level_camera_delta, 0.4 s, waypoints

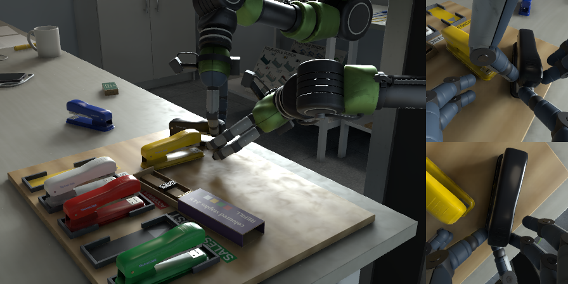R 2 351 889, 0 100 7, 11 -7 99, 33, tips 0 -20 146, 12 41 147, -12 19 148. L 16 371 847, -76 61 22, 32 6 95, 55, tips 0 36 146, 12 -36 147, -12 -35 147. Camera 1160, 0 40 92, 100 1 0

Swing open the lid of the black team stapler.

R499497501500500500484t500508498i500501500m500485497 L499503500499500500503t500502501i500500500m500499500
